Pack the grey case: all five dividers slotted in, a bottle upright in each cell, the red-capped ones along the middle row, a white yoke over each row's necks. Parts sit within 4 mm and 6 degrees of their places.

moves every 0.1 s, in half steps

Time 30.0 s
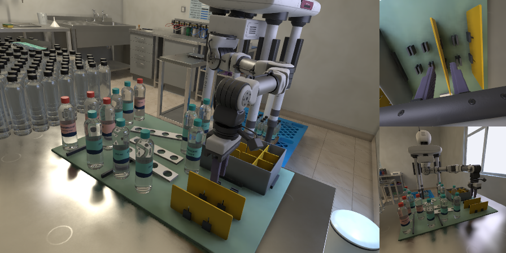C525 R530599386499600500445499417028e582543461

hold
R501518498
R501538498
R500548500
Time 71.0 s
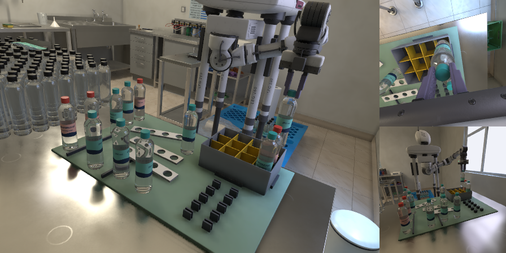C525 R587554438499600501583501445025e624520515

R498518499
R500526500
R500528500
R500530500e505512504
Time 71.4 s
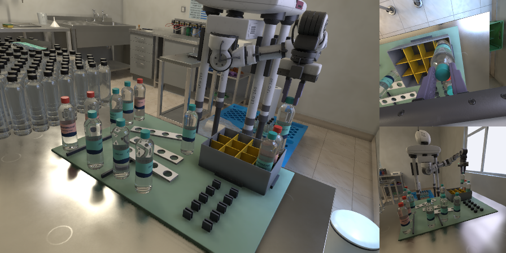C525 R586560437499600500583501445025e625523515

R500532500499500502500e505510505
R499540502
R499548502
R500556500
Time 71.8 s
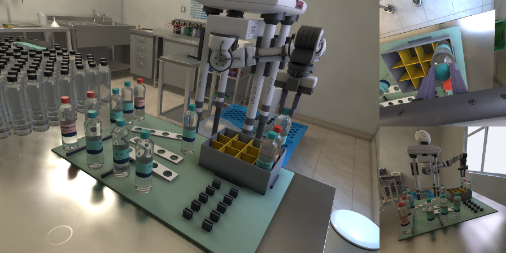C525 R586570437499600500583501445025e627527516

R500556500e506526502
R499544502e504518501
R499530502500500500522e502510501
R500514500e501506498
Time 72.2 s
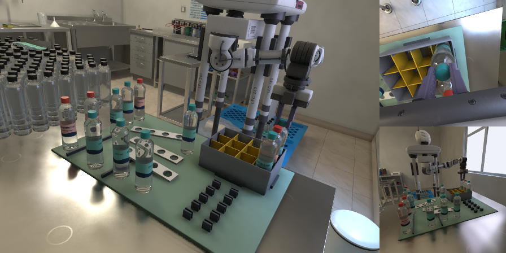C525 R586580437499600500583501445025e628532517

hold
hold
hold
hold
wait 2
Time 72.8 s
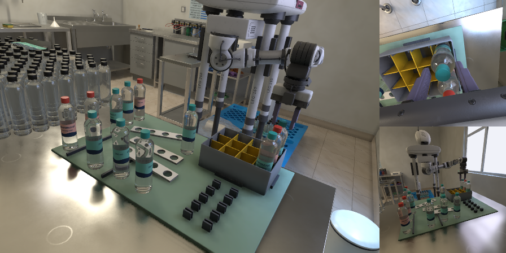C525 R586580437499600500583501445047e628532517

R500486500
R500470500
R493456502
R484452504
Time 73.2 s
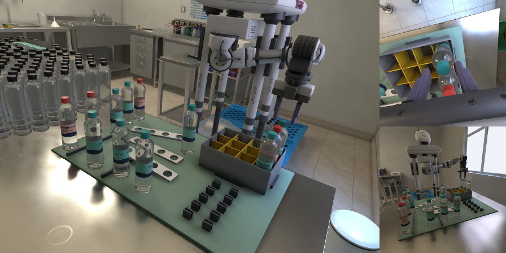C525 R586574438498600500583501445047e627530516

R462462510e490472491
R440476514e488474484
R420484519e486478475
R409488522e484480468
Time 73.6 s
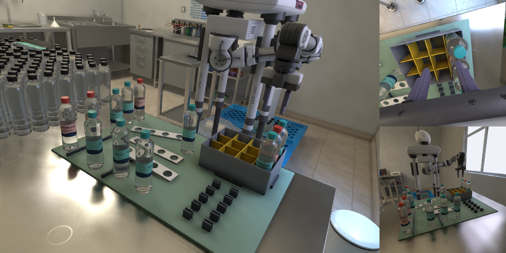C525 R574568441499600500583501445047e625525513

R404492525e479480463
R402494524e476478460
R402498524e471478455
R404500525e468478452
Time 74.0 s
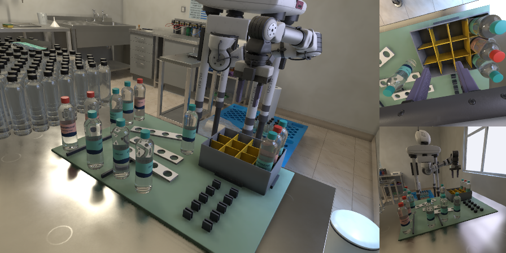C525 R552566446499600500583501445047e620520504

R402504524e465480449
R402506522e459480445
R404510523e454482443
R406512523e452502435
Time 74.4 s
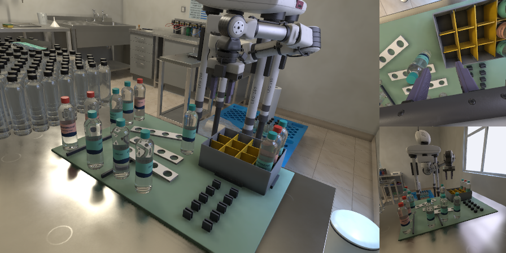C525 R531568451500600501584501445047e611515492

R411514523e451520430
R417514520
R437510516
R462506510
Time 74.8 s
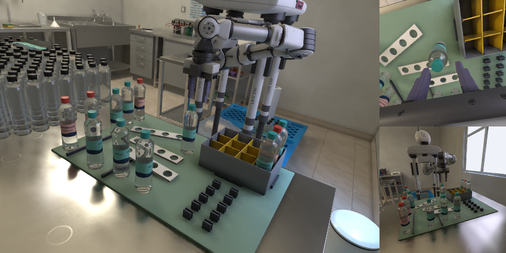C525 R514570456500600501584501445047e601517480

R482502503
hold
R500500500
hold
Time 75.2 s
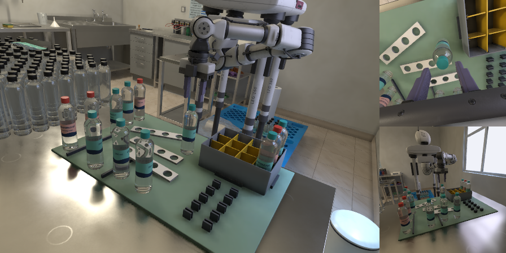C525 R512571456499600501584501445047e599516478

R500502500
R500516500
R500532500
R500542500
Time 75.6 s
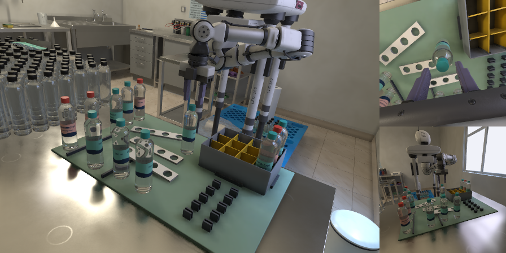C525 R512574456499600501584501445047e599518478

R499542502500500500460e498514493
R500526500500500500460e499504498
R500510500500500500460
R500504500
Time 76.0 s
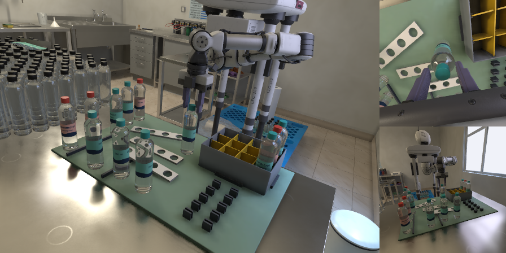C525 R512580456499600501583501445047e600520477

hold
R500500500500500500463
hold
hold
hold
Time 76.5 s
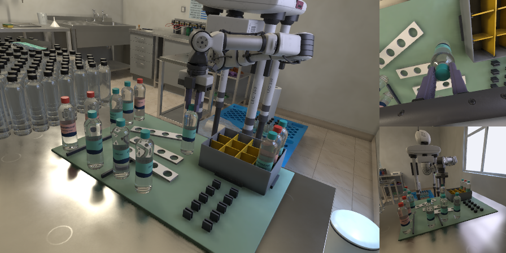C525 R512581456499600501583501445025e600520477

R500484500
R502466501
R509440498
R518418497
